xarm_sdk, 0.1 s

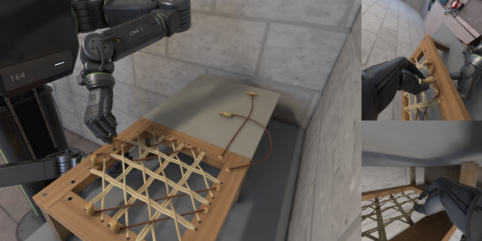R 429 -30 839, 80 -15 59, 46 78 -43, 6, tips 13 26 105, 13 53 106, 5 36 62, -8 34 55, -18 33 50. L 394 -35 929, 37 14 -92, -29 96 3, 3, tips 13 -28 104, 13 -49 106, 6 -38 53, -8 -36 47, -18 -35 43. Base. Camera 731 -315 1261, -39 73 -56, 87 49 3
right.set_servo_cartesian([429.4, -29.6, 838.5, -36.2, 43.3, -57.3])
right.set_gripper_position(68)
right.move_thumb(12.7, 25.8, 105.1)
right.move_index(13.0, 53.4, 105.7)
right.move_middle(4.8, 36.3, 61.9)
right.move_ring(-8.0, 33.8, 54.9)
right.move_little(-18.3, 33.2, 49.7)
left.set_servo_cartesian([394.0, -35.0, 928.6, 177.9, 23.0, -163.7])
left.set_gripper_position(32)
left.move_thumb(13.1, -28.1, 104.4)
left.move_index(13.1, -49.4, 105.8)
left.move_middle(5.8, -37.9, 52.9)
left.move_ring(-8.3, -36.3, 47.3)
left.move_little(-18.0, -35.3, 42.7)
base.move(0.0, 0.0, 0.0)

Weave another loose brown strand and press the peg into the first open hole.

right.move_thumb(12.8, 25.6, 105.1)
right.move_index(12.9, 53.3, 105.7)
right.move_middle(4.7, 36.4, 62.0)
right.move_ring(-8.0, 33.8, 55.1)
right.move_little(-18.2, 33.2, 49.7)
left.set_servo_cartesian([394.2, -34.8, 927.9, 178.4, 24.0, -163.5])
left.set_gripper_position(0)
left.move_thumb(14.8, -38.1, 101.4)
left.move_index(15.1, -39.3, 102.0)
left.move_ring(-8.5, -35.6, 46.9)
left.move_little(-17.2, -34.5, 43.2)
